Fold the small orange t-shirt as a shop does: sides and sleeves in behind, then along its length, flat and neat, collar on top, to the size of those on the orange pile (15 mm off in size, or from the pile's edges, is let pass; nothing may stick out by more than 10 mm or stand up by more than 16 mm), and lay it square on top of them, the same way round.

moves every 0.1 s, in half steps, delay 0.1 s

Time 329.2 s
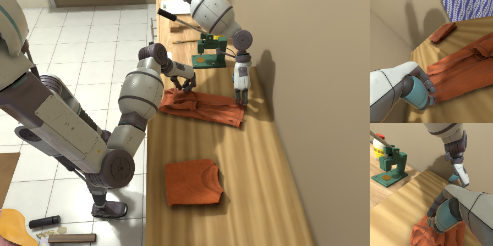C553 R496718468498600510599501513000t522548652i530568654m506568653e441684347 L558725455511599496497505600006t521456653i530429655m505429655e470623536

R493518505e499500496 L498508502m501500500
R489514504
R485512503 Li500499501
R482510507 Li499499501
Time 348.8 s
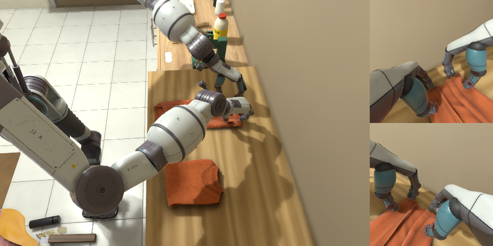C553 R549719426505597525597489523043t521526654i530590655m506589655e442661321 L546720453508596475401511508043t521473653i530410655m506410655e438638549

R499520496501502504500 L500518500
R501516496 L500514500500500502500
R498514498500500502500 L498514502
L500508500
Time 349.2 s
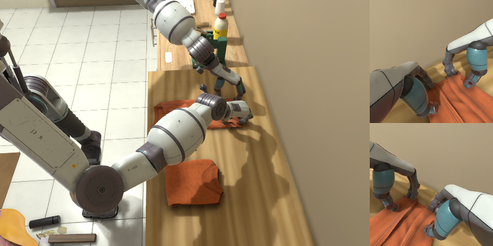C553 R549723426503597525597491522043t521526654i530590655m506589655e442662322 L545724453506597475401508508043t521473653i530410655m506410655e438640547

R500502500
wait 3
R500504500 L500504500
R502506500t500499499 L500506500t500501500
R502506500 L500508500
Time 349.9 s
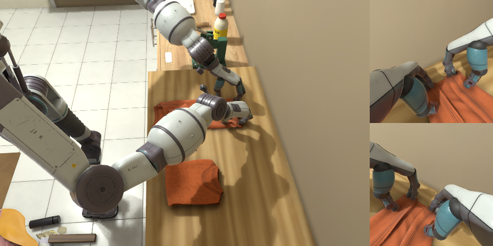C553 R549724426502597525597492522042t521527653i530590655m506589655e442662322 L545725453506597475401508508043t521473653i530410655m506410654e438640547

hold
R502506500
Rm500501500 Lm499500500
R500508502t500500501 Lt500502500
Rt500502501i500498500m500499500 L500508498500500500500t500500501i500502500m500502500
R500506500t500510499i500492499m500495499 L498508500t500497500i500503500
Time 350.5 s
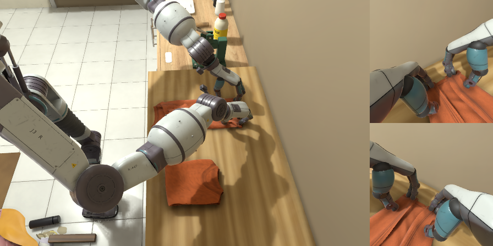C553 R548724426502597525597492522042t522527653i530590655m506590654e442662322 L545725453506597475401508509042t521473653i530410655m505410654e438640547

R498508500t501519496i500486497m500492498 Lt501489498i500508498m500504499
R498506500t502527493i500482495m500489497 L498506500t502479495i499514497m500508498
R498504500t501521494i499486496m500491498 L498506500t502474493i499517496m500510498
R498504500t501511497i499492498m500493499 L496504501t502480494i500514497m500509498
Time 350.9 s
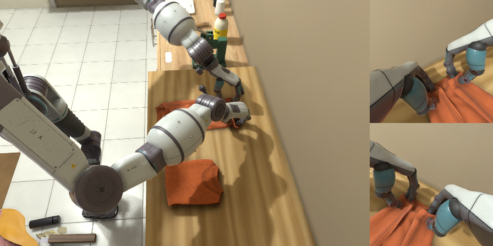C553 R548725426502597525597492522007t523549648i530573651m506580652e441662322 L544725453506597475401508509017t523457650i529422652m506417653e438640547

R496504499t500502500i500496500m500496500 L494504501t501489497m500506499
R496504499t500500501i500497501m500498502 L494506501t500496499i500505499m500504500
R496506499t500498502i500498501 L496506499t500498500i500504499
R496508499t499498502i500499501m500499502 L496508499t499500501i500503500m500502501
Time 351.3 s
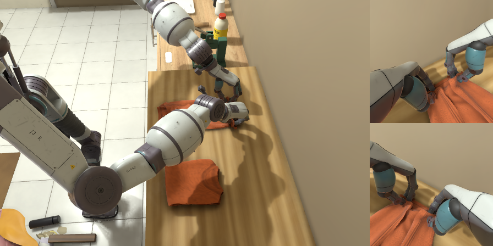C553 R547725426503597525597491522003t523549649i529572652m506575652e441663322 L544726453506597475401509509003t523449648i530427652m506423652e437641548

R494508499t499497501m500499501 L494508499t499500501
R494510499t499497501 L494510501m500502501
R494510499m500499501 L496510501t500497499i500504499m500503500
R494510497t500500501i500499500m500499501 L496510501t500496499i500505499
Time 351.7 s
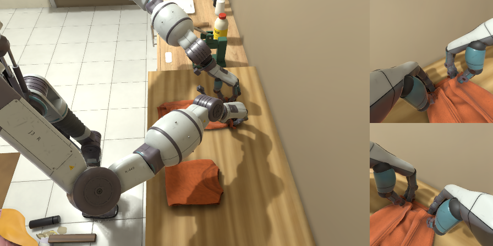C553 R546725425503597525597491522005t522547651i529571653m506573652e440663321 L543726453507597475401509509003t523450650i530428653m506425652e437641548

R494510497t500504499i500497499m500498500 L493510503t500493498i500507498m500503500
Rt501511497i500492498m500496500 L493510503t501485494i499512496m500506499
R496510497t501516494i500488496m500494499 Lt501483493i499513495m500507498
R494508497t502519492i500486494m500493498 L496510501t502482493i499514495
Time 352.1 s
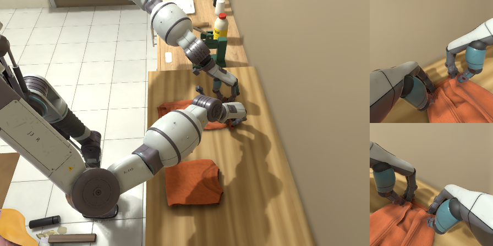C553 R545725425503597525597491522001t523549651i530570653m506570652e439663321 L542726453507597475401509509001t523450650i530429653m506427652e436642548

R494508497t502520492i499485494m500494499 L494508501t502481493m500506499
Rt502520492m500495499 Lt502481492i500515494
R498508500 L498510502t502480492i500516494m501507499
Rt502521492i500483494m500495499 L498510502m501507498
Li500517494
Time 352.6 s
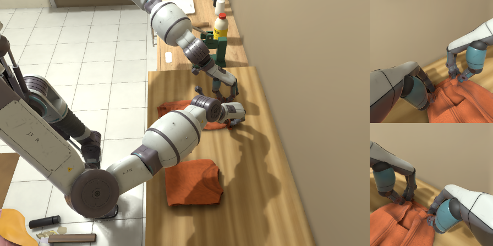C553 R544725425503597525597491522000t522550650i529570653m506567651e439663320 L541726453507597475401509509000t523449650i529429653m506429652e435642549

Rt502522491m500494498 Lt502479492m500507498
Ri499482493 Lt502479491
Rm500493498 Lt501478491i499517493m500508498
Rt503523490 Li499518493
Ri501481492
Lt501477490
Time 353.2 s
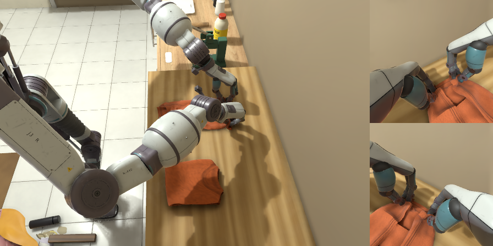C553 R544724425503597525597491522000t522550651i528570654m505566652e439663320 L541725453507597475401509509000t523449651i531429654m506430653e435642549

Li498518493
Lm501508497
hold
Li500519492
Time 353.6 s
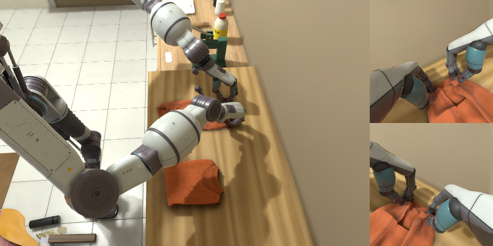C553 R544724425503597525597491522000t523550651i532569654m506565652e439663320 L541725453507597475401509509000t523449651i529430654m506431653e435642549

R498506498 L498508500
R498500498 L496502499500498500500
R496492499500502498500t502524490m501494498 L494492499500498498500
R492480499501502494500 L492482500501498494500
R488468500502500490500 L488470500500500490500
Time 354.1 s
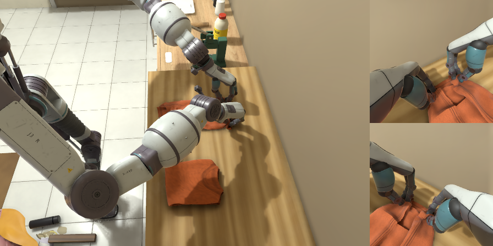C553 R544724425503597525597491522000t523550651i532569654m506565652e438664319 L540725453507597476401510508000t523450651i530430654m507431653e434642550

R482460501501500486500i497481492 L480462498500500488500m500507497
R474460499501500486500 L474460497500500488500
R468458498501500486500m500493497 L470460496501500486500e471502523
R466458498501500484500 L466462498501500484500t502476490e469504525
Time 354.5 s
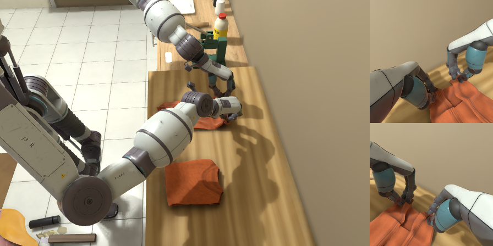C553 R540715425513596526596482521000t522550651i529569654m506565653e434665315 L537716453516596476402518508000t523449651i531430654m506432653e429643554

R462462497501500484500 L462460497501500484500
R458466496503500484500t503525490 L456466498501500484500m500507497
R456464498503498484500i501480492e462508475 L454466495501500482500
R452472497501498484500e460508476 L452474497501500484500
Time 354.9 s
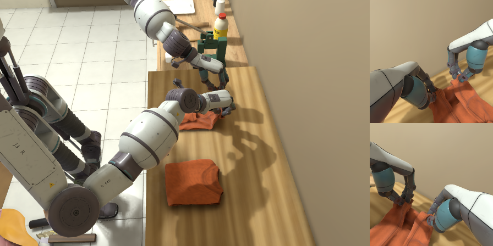C553 R533705424525593527593469521000t522550651i528569654m505565653e426667310 L530707452528593477405530508000t524449651i531430654m506432653e422644559

R450476497501500484500t503525489e455514479 L450478495503500484500i498520492
R447482498501500484500e450518483 L450482495503500484500
R449488499501500484500e450518485 L450488497501500486500i499520492
R456492498501500486500 L456490496501500486500t502476490m501507497
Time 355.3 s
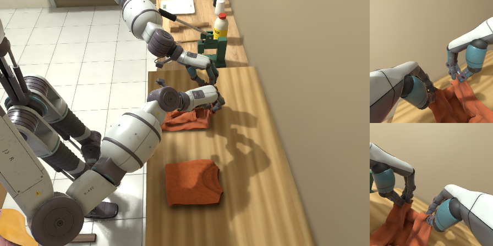C553 R523699423536589528588458521000t523550652i532569655m505565653e416669305 L520701452539589478410542508000t523449651i528429654m506432653e413647563

R462498499500500490500 L462498497500500488500
R474502499501500492500 L474502497500500492500
R488502500501500496500 L488504500501500496500
Rm501493497 Lt502476489i500521491m500508496
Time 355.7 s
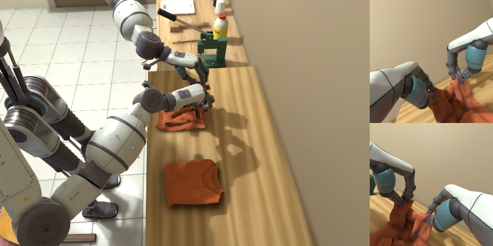C553 R515697423544585528584450521000t523550652i532569655m505565653e408673303 L512698451547585478414550508000t523449652i529429655m506432653e406651565

hold
hold
Ri497480491
hold
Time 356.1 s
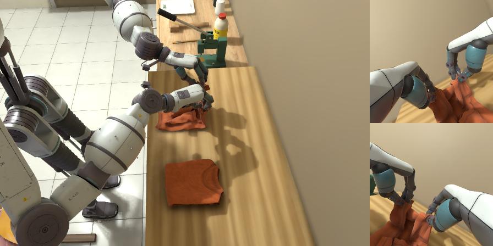C553 R515697423544585528584450521000t523550652i532569655m506565653e407673303 L512699451548585479414550509000t523449651i529429655m506432653e405651565

R498502500 L498502500
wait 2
R500502500
hold
R498500500 L498500500
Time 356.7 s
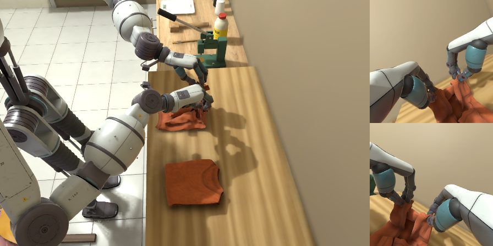C553 R515698423544585528584450521000t521550652i528569654m506565653e407673303 L511699451548585479414550509000t523449651i529429655m506432653e405651565

R484492499501500494500 L484490499501500494500e493496507
R468482498500500488500 L468480498500500488500
R456488496501500486500 L458486496501500486500
R452500497501500486500 L454500497501500486500
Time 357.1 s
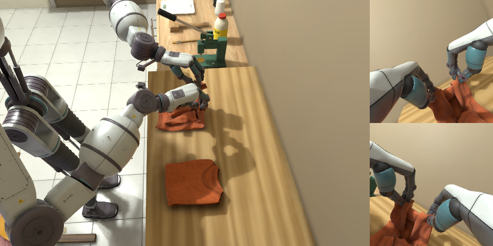C553 R510695423549583528581445521000t521550652i528569654m506565653e404674302 L507696450552583479417555509000t523449651i529429655m506432653e403651566

R452514497501500484500e436518496 L452514497501500484500
R452518497501500482500 L452520497501500484500
R452524497501500482500 L452526497501500484500
R454532497501500482500 L452532497501500482500e456526496
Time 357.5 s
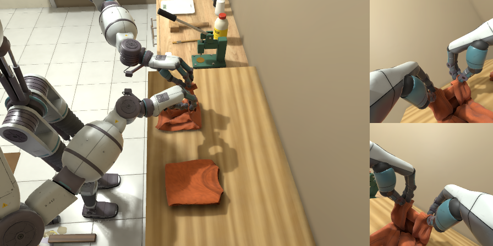C553 R500697422558576529574436520000t521550652i528569654m506565653e390677301 L497698450561576479424564510000t523449651i529429655m506433653e394655567

R456536498501500482500 L456536496501500482500
R460538497501500482500 L460540497501500484500
R466538498501500484500e420522528 L466540496501500484500
R470540498501500486500e427520531 L470540496501500484500
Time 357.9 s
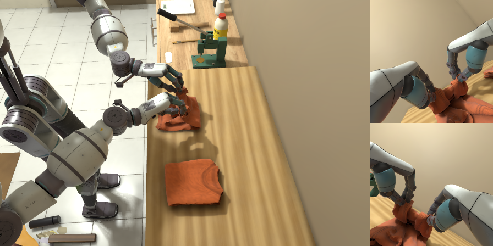C553 R491704421567568530565427520000t521550652i528569654m506565653e371683305 L488705449570568480432573510000t523448651i529429655m506433653e384661565

R476542500503500484500e430520536 L476540500501498484500
R478544498503502486500e438518535 L480542500501498486500
R482538499500502488500e458512527 L484538497500500488500
R488532500500500490500e477506516 L488532498502500490500
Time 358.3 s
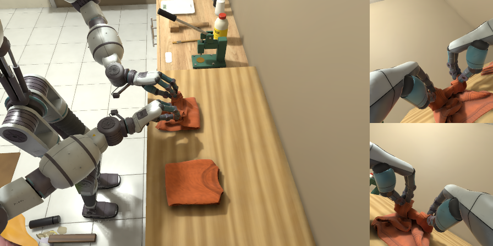C553 R486713421574560530557420519000t521550652i528569654m506565653e357687312 L483714449578560480441580510000t523448651i529429655m506433653e379666562

R492524499501500492500e491502506 L492524499501500492500
R494518499501500494500m501492496 L494518499501500494500
R498510500 L496510499
hold
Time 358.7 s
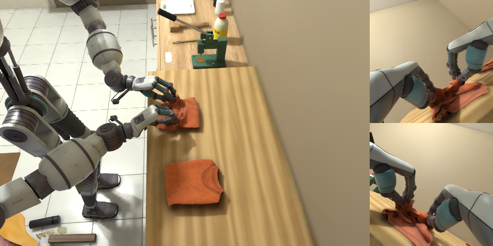C553 R485717421577556530552417519000t521550652i528569654m506565653e354688314 L481718449581555481446583511000t523448651i529429655m506433653e377669560

hold
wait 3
L502500500
hold
hold
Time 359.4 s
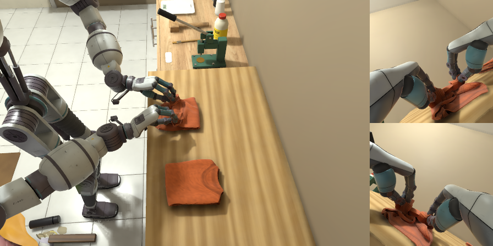C553 R485717421577556530553417519000t521550652i528569654m506565653e354688314 L482718449581556481446583511000t523448651i529429655m506433653e377669560

hold
R504490501 L504490501
R508480500500498498500 L508480501
R514480501 L514480503
R516486501 L516486501
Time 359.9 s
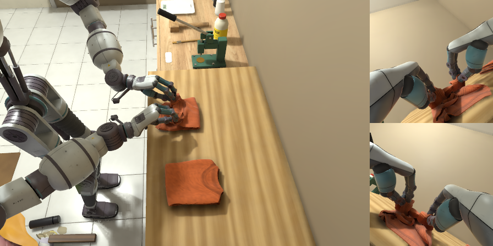C553 R486715421577555531552417519000t521550652i528569654m506565653e355688313 L482716449581556481446583511000t523448651i529429655m506433653e378668560

R514496503 L514496501
R512506502 L512506500
R508514501 L506514499
R502516498 L502518500
